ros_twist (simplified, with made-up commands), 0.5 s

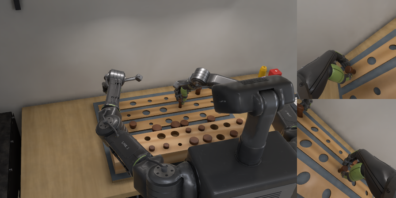R 662 -74 68, 3 0 -100, 99 14 3, 17, tips 15 30 125, 24 62 126, 7 63 126, -10 40 66, -22 39 59. L 741 221 68, 4 1 -100, -100 0 -4, 22, tips 15 -28 125, 24 -65 126, 6 -64 126, -10 -41 66, -22 -39 59. Base. Camera -486 434 1035, 75 -23 -61, -27 -96 3

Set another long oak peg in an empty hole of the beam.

right_twist: {linear: {x: -0.004, y: 0.002, z: 0.034}, angular: {x: 0.00, y: 0.00, z: 0.00}}
right_gripper: {position: 0.000}
right_thumb: {thumb_x: 0.004, thumb_y: 0.025, thumb_z: -0.009}
right_index: {index_x: -0.001, index_y: -0.017, index_z: -0.005}
right_middle: {middle_x: -0.001, middle_y: -0.014, middle_z: -0.006}
right_ring: {ring_x: 0.000, ring_y: 0.000, ring_z: -0.009}
right_little: {little_x: 0.002, little_y: 0.003, little_z: -0.007}
left_twist: {linear: {x: -0.010, y: 0.000, z: 0.035}, angular: {x: 0.00, y: 0.00, z: 0.00}}
left_gripper: {position: 0.005}
left_thumb: {thumb_x: 0.002, thumb_y: -0.030, thumb_z: -0.008}
left_index: {index_x: -0.002, index_y: 0.018, index_z: -0.007}
left_middle: {middle_x: 0.000, middle_y: 0.016, middle_z: -0.006}
left_ring: {ring_x: 0.000, ring_y: 0.000, ring_z: -0.009}
left_little: {little_x: 0.001, little_y: 0.000, little_z: -0.007}
cmd_vel: {linear: {x: 0.000, y: 0.000}, angular: {z: 0.000}}
